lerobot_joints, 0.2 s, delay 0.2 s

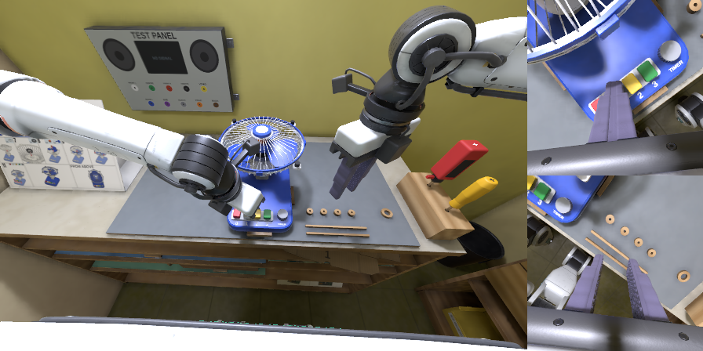R joints 110 44 -96 116 -74 91 42, 384 -163 178, 1 0 -100, 50 -87 1, 33. L joints 106 30 -112 128 -107 64 72, 385 56 74, 28 -15 -95, -50 -87 -1, 0. Torso joints 353. Camera 144 4 489, 66 3 -75, 4 -100 0
{"right_j1.pos": 109.6, "right_j2.pos": 43.9, "right_j3.pos": -95.7, "right_j4.pos": 116.4, "right_j5.pos": -74.1, "right_j6.pos": 91.0, "right_j7.pos": 42.0, "right_grip.pos": 26, "left_j1.pos": 105.5, "left_j2.pos": 29.9, "left_j3.pos": -111.7, "left_j4.pos": 127.9, "left_j5.pos": -106.6, "left_j6.pos": 64.5, "left_j7.pos": 72.3, "left_grip.pos": 0, "t1.pos": 352.9}

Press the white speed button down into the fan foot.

{"right_j1.pos": 109.6, "right_j2.pos": 43.7, "right_j3.pos": -95.6, "right_j4.pos": 115.7, "right_j5.pos": -73.9, "right_j6.pos": 91.2, "right_j7.pos": 41.5, "right_grip.pos": 26, "left_j1.pos": 104.2, "left_j2.pos": 29.5, "left_j3.pos": -112.7, "left_j4.pos": 127.1, "left_j5.pos": -107.9, "left_j6.pos": 63.8, "left_j7.pos": 72.5, "left_grip.pos": 0, "t1.pos": 350.8}
